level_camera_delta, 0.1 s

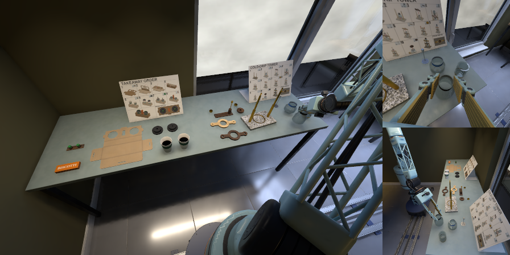R 787 704 781, 25 73 64, 94 -1 -35, 47. Base. Camera 847, 0 75 66, 100 0 0

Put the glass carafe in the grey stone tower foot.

R442491488500486501490 B500500500
